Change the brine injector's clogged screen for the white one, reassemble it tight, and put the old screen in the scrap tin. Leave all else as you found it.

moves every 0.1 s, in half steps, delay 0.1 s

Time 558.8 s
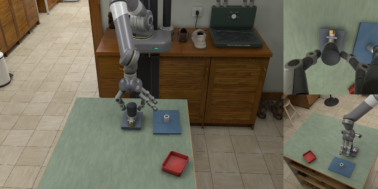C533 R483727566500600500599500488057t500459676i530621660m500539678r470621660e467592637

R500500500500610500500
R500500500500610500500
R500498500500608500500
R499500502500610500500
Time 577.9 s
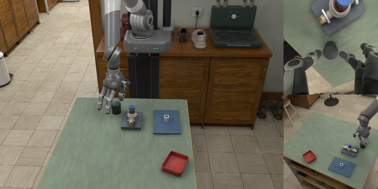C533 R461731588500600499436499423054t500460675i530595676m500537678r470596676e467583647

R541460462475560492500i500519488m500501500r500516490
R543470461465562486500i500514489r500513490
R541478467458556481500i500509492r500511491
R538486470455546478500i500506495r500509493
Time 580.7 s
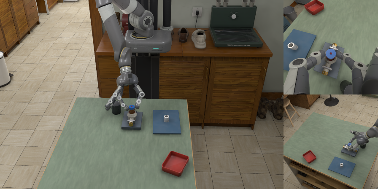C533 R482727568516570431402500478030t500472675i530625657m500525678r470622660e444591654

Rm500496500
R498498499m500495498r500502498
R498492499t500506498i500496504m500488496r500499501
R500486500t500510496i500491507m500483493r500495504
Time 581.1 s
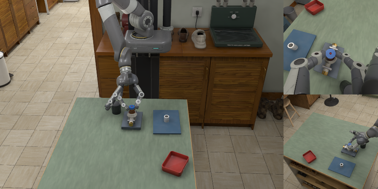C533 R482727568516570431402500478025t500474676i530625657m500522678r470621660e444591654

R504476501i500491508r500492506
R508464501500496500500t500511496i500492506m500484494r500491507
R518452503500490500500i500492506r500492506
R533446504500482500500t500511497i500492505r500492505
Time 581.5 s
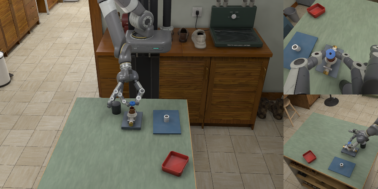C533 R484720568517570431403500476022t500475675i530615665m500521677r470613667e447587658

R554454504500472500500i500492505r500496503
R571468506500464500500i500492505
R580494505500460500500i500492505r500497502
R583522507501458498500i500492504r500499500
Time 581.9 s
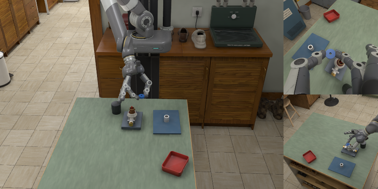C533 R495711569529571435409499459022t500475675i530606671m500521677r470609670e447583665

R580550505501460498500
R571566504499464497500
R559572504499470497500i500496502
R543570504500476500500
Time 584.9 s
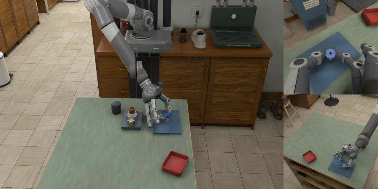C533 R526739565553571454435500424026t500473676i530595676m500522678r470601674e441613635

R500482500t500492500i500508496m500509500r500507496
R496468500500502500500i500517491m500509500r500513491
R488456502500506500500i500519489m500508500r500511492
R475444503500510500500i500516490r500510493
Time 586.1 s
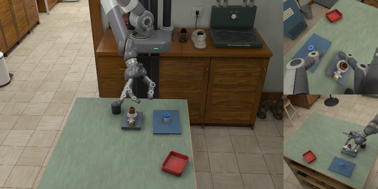C533 R496714567529571436408500460044t500465676i530625657m500533678r470621660e447585660

R437526503499528502500
R456524502499520502500
R476518501499512502500
R488510502r500503497
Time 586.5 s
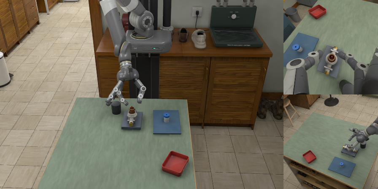C533 R483719567517571431403500477045t500465676i530625657m500533678r470621661e448585660

R497502501
hold
Rr500503497
Rt500504500m500497500r500505495
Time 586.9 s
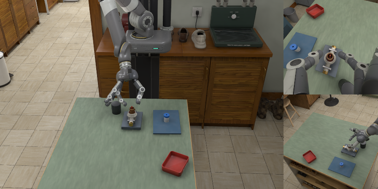C533 R482720568515571431402500478045t500465676i530625657m500533678r470619662e448585659

R500504500m500496500
R500508500t500504500
R501518498t500504500m500496500
R503524499t500504500m500496500
R502528501501500498500t500504500
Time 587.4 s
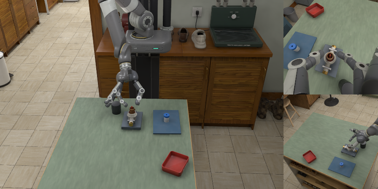C533 R482722568515571431402500478037t500469676i530625657m500529678r470619662e447587657

R499528502t500504500m500496500
R498522499t500504500m500496500
R501514498t500504500
R502506501t500504500m500496500
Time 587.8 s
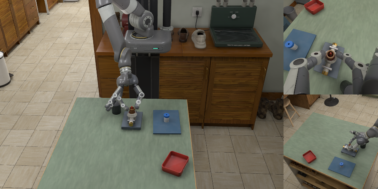C533 R482728568516571431402501478028t500473675i530625657m500524677r470619662e444592653

Rt500504501m500496501
Rt500504500
Rt500502499m500496499r500505495
Rt500505498i500496503m500491496r500502498
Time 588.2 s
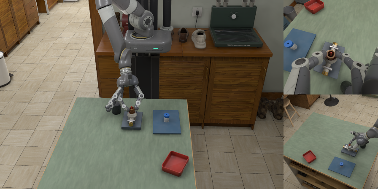C533 R483729568516571431402501478022t500477676i530625657m500522679r470619662e444592652

R500498500t500508497i500492507m500486494r500497502
R500488500t500508497r500495504
R500476500t500510496i500492506m500486495r500494504
R500462500t500510497i500492506r500497502
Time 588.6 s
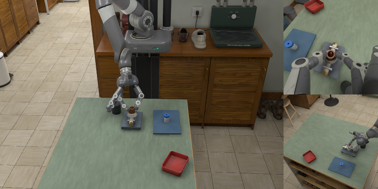C533 R483728568516571431402501478020t500477676i530620661m500521677r470614666e445592653

R501452498i500492506r500498501
R504450495i500492505r500501499
R511454487501500503500
R526472472
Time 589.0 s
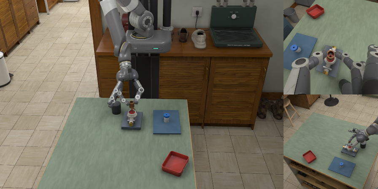C533 R483719567516571431402501478020t500477675i530612668m500521677r470605672e449584660

R542492454500500504500i500495503r500504497
R553514437502500505500i500493504e548512437
R563528428502500507500e543530422
R565538429502500507500e550536416
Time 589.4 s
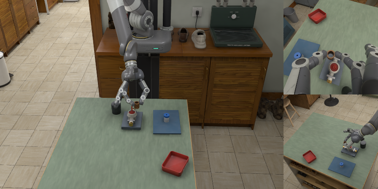C533 R491716558514572432402498478020t500478676i530603673m500521678r470602674e459583653

R564542431502502507500e564536420
R564546430502502507500e571540423
R561550432502500507500e573546428
R551554441e564550435
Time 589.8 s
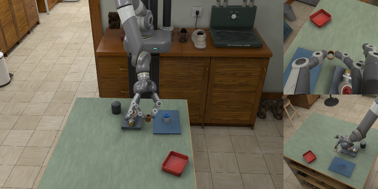C533 R505725542510574433403494478020t500478676i530599675m500521678r470602674e471592635

R542558454500500504500e550552444
R526556472e530548456
R514550486e512542468
R504536495499502502500e500532478
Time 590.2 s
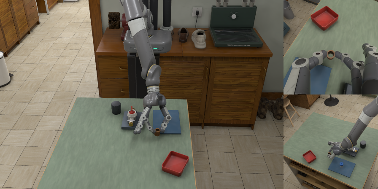C533 R514736532509574434403492478020t500478676i530599675m500521678r470602674e482602623

R500526500e495522485
R498514499e495512491
R500508500e497506497
Re500502500
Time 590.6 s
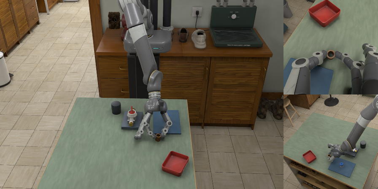C533 R515743530507574434403491479020t500478676i530599675m500521678r470602674e482608619

hold
hold
Rt500507497i500499500m500489496r500506497
R500500500501500498500t500503499m500496499r500502499
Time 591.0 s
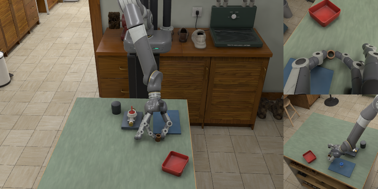C533 R515744530507574434403491479020t500478676i530599675m500521678r470602674e482608619

Rt500499500i500501500m500501500r500499500
R498500499500500500500t500498500i500501500m500502500r500497502
R500494500t500496500m500503500
R500484500t500495500m500503500r500497502
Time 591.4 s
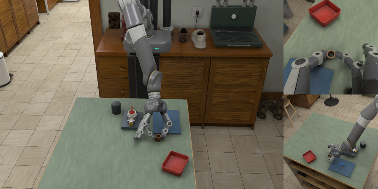C533 R515744530508575434403491479022t500477676i530599675m500523678r470602674e481608619

R500472504500498500500t500488500i500511493m500511500r500510494
R502462512500494500500t500489500i500518488r500510494
R507456526499486497500t500491500i500519487r500516488
R511456543500478496500i500515489m500504500r500510493
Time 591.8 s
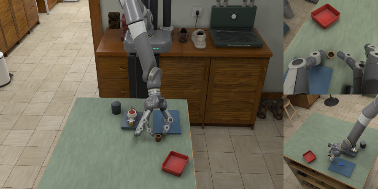C533 R516738532509574434403491477040t500468676i530607670m500531678r470607671e481603623

R513464559500468496500i500510492r500510492
R520474570498460493500r500510492
R523486578499456491500
R523498584502454490500i500502498
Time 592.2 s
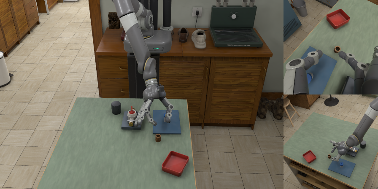C533 R520730544526573437410494456048t500463676i530623659m500535678r470619662e466598631

R523506578502456490500r500502498
R519512566502462490500
R513514548501472492500
R509512532500482494500r500502498
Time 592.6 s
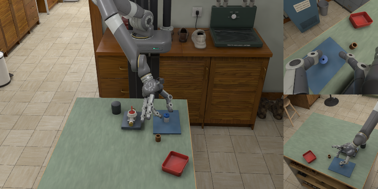C533 R524730559545572448426498433049t500463676i530624657m500535678r470624658e445605638

R507508516501490496500
R502502505501496498500
R500500500
hold
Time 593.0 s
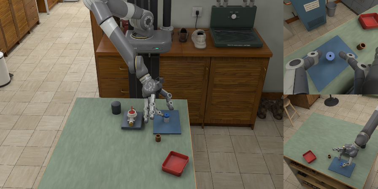C533 R526732565553571454434500425049t500463676i530625657m500535678r470622659e438610640

Rt500501500m500498500r500502498
R500504500t500505500m500495500
R500508500
R500514500m500495500r500503497
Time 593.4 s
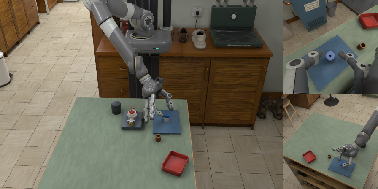C533 R526733565553571454434500425046t500464676i530625657m500533678r470622660e438611640

R499522502t500505500m500495500
R499530502t500504500m500495500
R500532500t500504500m500495500
R500530500t500504500m500495500
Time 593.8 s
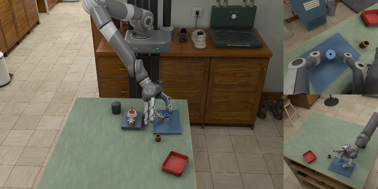C533 R526738565554571454434501425033t500470676i530625657m500527678r470621660e437615637

R500526500t500504500m500495500
R500518500t500504500m500495500
R500510500t500504500m500495500
Rt500504500m500495500
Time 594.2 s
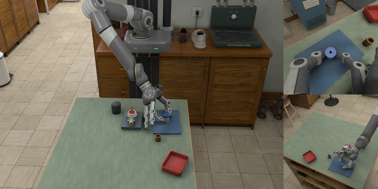C533 R526743565554571454434501425024t500474676i530625657m500521678r470621660e436620635

Rt500501500m500497499
Rt500504499i500496504m500493497r500501499
Rt500507497i500493506m500488495r500497503
R500498500t500508497i500493506m500487495r500493506
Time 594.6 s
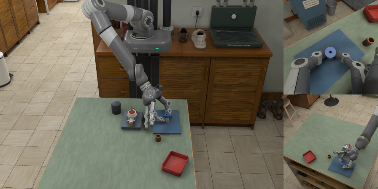C533 R526744565554571454434500425022t500475676i530624658m500520678r470620661e436620635

R500496500t500509497i500492506r500492506
R500490500i500492506m500487496r500492506
R500480500i500492506r500494504
R494468500500502500500i500492505r500494504
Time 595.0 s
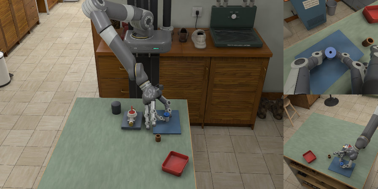C533 R526742565554571454434501425020t500476675i530614666m500520678r470612668e436619635

R485456500500506500500i500492505
R472446500500512500500i500492505m500487495r500495503
R458442497500518500500i500492505
R448442497500522500500i500493504r500496502
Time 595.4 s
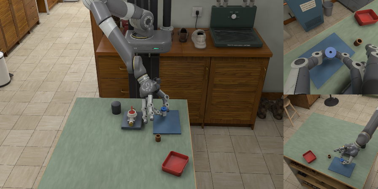C533 R521732565550571450429500429020t500476675i530605672m500519678r470606671e437610641

R435446496500528500500r500496502
R429452496500532500500
R424460496500532500500i500498501r500496502
R420470495500534500500
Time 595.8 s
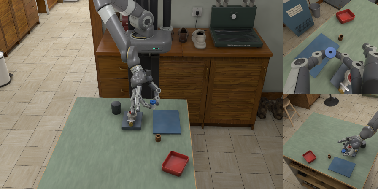C533 R506720564538571440415501447020t500476675i530599675m500519678r470602673e439597652

R420480496500536500500
R427490495499532502500i500498500r500497501
R438500495499528502500
R455504495500522500500
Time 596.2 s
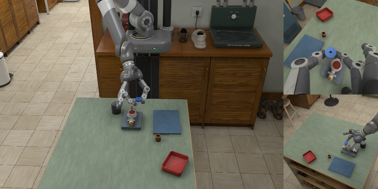C533 R489716563522571433405500470020t500476675i530597676m500519678r470598675e442589660

R471504497499514502500i500498501r500497501
R485502500499506502500
R496500500
hold
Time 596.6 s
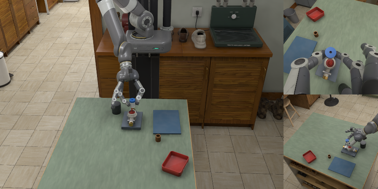C533 R483717563516571431402500478020t500476675i530595676m500519678r470595676e443588660

hold
R499500504
R498502510
R496504516
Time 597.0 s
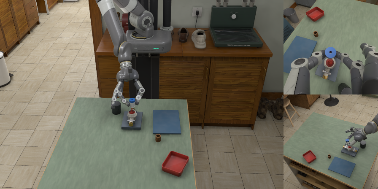C533 R483717563515571431402500478020t500476675i530594676m500519678r470595676e443588660

R496508520
R497518518
R497524512
R498530506
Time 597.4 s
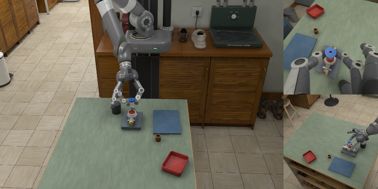C533 R482720567515571431402500478020t500476675i530594676m500519678r470595676e441589661

R499530502
R502528501
R500524500
R499520502
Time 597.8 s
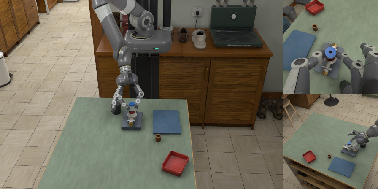C533 R482727567516571431402500478020t500476675i530594676m500519678r470595676e437595658

R500514500e501508487
R500512500
R500512500
R500508500
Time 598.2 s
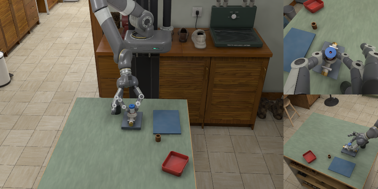C533 R482730567516571431402500478020t500476675i530594676m500519678r470595676e436597655

R500504500
hold
hold
Rt500504499m500493498
Rt500501500m500500501
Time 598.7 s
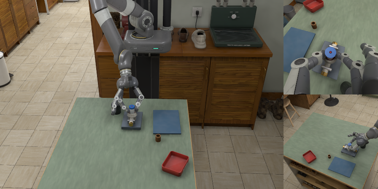C533 R482731567515571431402500478020t500476675i530594676m500519678r470595676e436598654

Rt500498500m500502500
Rt500497500m500503500
Rt500496500m500504500
R500498500t500492500i500509496m500511500r500509496
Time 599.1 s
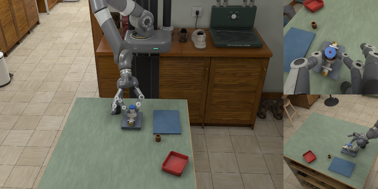C533 R482731567515571431402500478023t500474676i530594676m500520678r470595676e436598654

R499488502t500483500i500519490m500522501r500517491
R500476500t500483500i500520489m500523500r500517491
R500462500i500516490m500515500r500516489
R499452502502500501500i500510492m500506500r500514490
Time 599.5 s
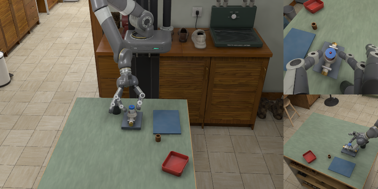C533 R482729567515571431402500478047t500464676i530607671m500534678r470606671e437596656

R493444506510500502500i500506495r500511491
R487442510517500505500t500499500i500505496r500508493
R483444515527498508500i500504496
R479450520534494511500i500505496
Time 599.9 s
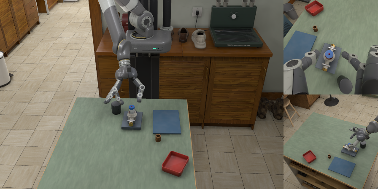C533 R481716569514576436402500479066t500455676i530617664m500544678r470622659e448583664

R477458521534478518500i500506495
R476468518531460525500
R476484518527438534500
R479498515521418540500
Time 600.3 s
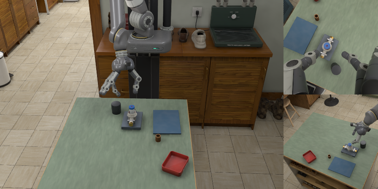C533 R476708574511590457408494462066t500455676i530624658m500544678r470624657e468572669

R482506514517406539500
R482508514517402534500
R482508512517400528500
R484508513518398524500e463522479
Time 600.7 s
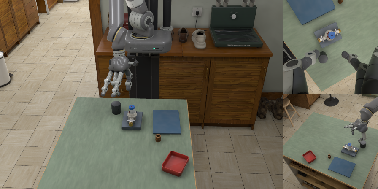C533 R472708578507597476457481412066t500455676i530624658m500544678r470624657e468573666

R484508513518400520500e461524478
R484510513518402515500e466524478
R486516514515400512500e467526481
R486522514511398511500e465526484
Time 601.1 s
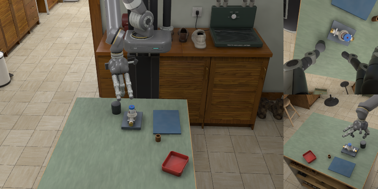C533 R468710581503600493535492406066t500455676i530624658m500544678r470624657e460578661

R483528515508396507500
R483536517503394503500
R485544518502392501500
R483546517500394500500
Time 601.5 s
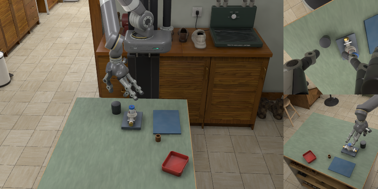C533 R465716585500600500592500461066t500455676i530624658m500544678r470624657e451584659

R486544514500402500500
R486540514500412500500e458532498
R491532512500434500500
R494520509500458500500
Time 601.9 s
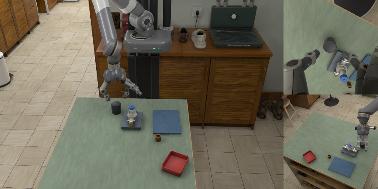C533 R461726588500600500593500536066t500455676i530624658m500544678r470624657e441591658

R497510503500478500500
hold
hold
hold
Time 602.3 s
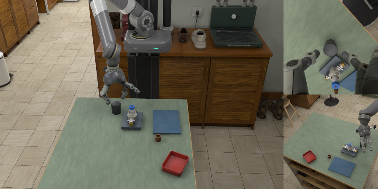C533 R460729589500600501584499554066t500455676i530624658m500544678r470624657e439593658

R502504501t500502500m500498500
R502512501t500505500m500495500
R500522500
R500530500t500505500m500495500
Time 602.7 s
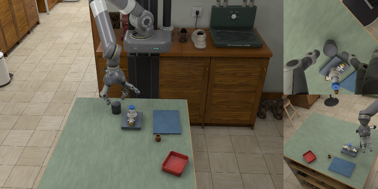C533 R460730589500600501584500554063t500456676i530624658m500542678r470624657e439594657

R500534500497500501500t500505500m500495500
R500536500t500505500m500495500
R502528501t500505500m500495500
R500520500t500505500m500495500
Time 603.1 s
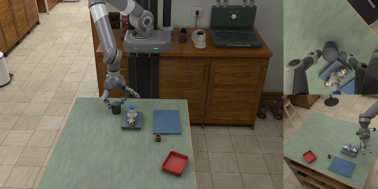C533 R460738589500600500584500554052t500461676i530624658m500536678r470624657e438597653

R500510500500500500500t500501500m500499500
R500504500t500508498i500499500m500487497r500498503
Rt500516496i500496503m500474492r500495504
Rt500523492i500493506m500464486r500493506
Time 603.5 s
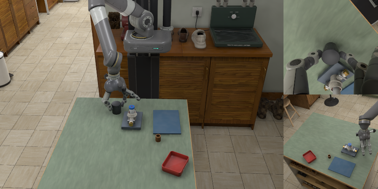C533 R460740589500600500584500554048t500464676i530623659m500534678r470624657e437599652

Rt500523493i500493506r500492506
Rt500524493i500494504m500465487r500492506
R500498500i500495504r500492506
R500492500i500495503r500492505
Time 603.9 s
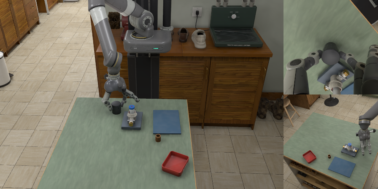C533 R460741589500600500584500554044t500465675i530613667m500533678r470616664e437599652

R500478500i500494504r500492505
R503464499500498500500r500492505
R510448491500490500500i500495503r500492505
R518434481500482500500r500492505e509478521
